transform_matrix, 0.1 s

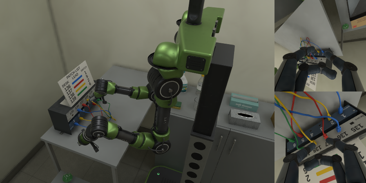R 635 10 1084, 67 4 -74, 29 91 31, 4, tips 0 -21 145, 12 23 147, -12 -22 97. L 432 341 1135, 35 -50 -79, 57 78 -24, 4, tips 0 21 145, 12 -23 147, -12 22 97. Base. Camera -89 918 1998, 31 -74 -60, -92 -39 0
right matrix: -0.682 0.288 0.673 0.635 0.422 0.905 0.041 0.010 -0.597 0.312 -0.739 1.084; gripper: 0.004; thumb: 0.000 -0.021 0.145; index: 0.012 0.023 0.147; middle: -0.012 -0.022 0.097
left matrix: -0.738 0.575 0.354 0.432 0.368 0.782 -0.503 0.341 -0.566 -0.241 -0.788 1.135; gripper: 0.004; thumb: 0.000 0.021 0.145; index: 0.012 -0.023 0.147; middle: -0.012 0.022 0.097
base: 0.000 0.000 0.000

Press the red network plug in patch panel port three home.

right matrix: -0.739 0.185 0.647 0.583 0.327 0.939 0.105 -0.035 -0.589 0.289 -0.755 1.108; middle: -0.012 -0.021 0.097
left matrix: -0.738 0.574 0.354 0.432 0.368 0.783 -0.502 0.340 -0.566 -0.240 -0.789 1.135; middle: -0.012 0.021 0.097
